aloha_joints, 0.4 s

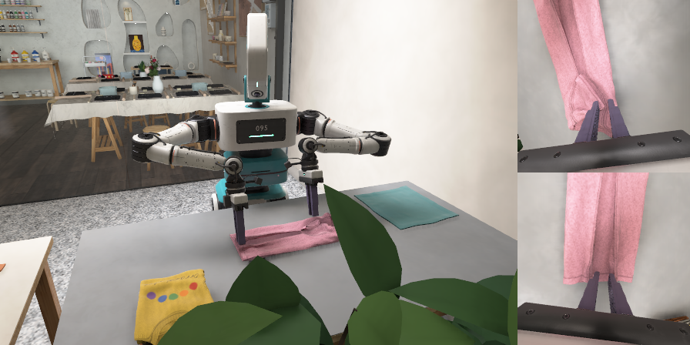R joints 94 43 -103 120 71 -75 -12, 446 -146 813, 28 3 -96, 96 5 28, 20. L joints 79 46 -86 141 63 -96 5, 357 156 832, 32 3 -95, -95 -3 -32, 20. Torso joints 281. Base. Camera 1429 -323 1478, -90 22 -38, 24 97 0
[1.374, 0.800, -1.502, 2.454, 1.099, -1.677, 0.080, 0.16, 1.637, 0.744, -1.797, 2.099, 1.241, -1.311, -0.205, 0.16, 0.281, 0.000, 0.000, 0.000]

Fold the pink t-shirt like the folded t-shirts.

[1.447, 0.740, -1.456, 2.402, 1.233, -1.703, -0.082, 0.19, 1.685, 0.772, -1.780, 2.181, 1.289, -1.354, -0.020, 0.18, 0.280, 0.000, 0.000, 0.000]
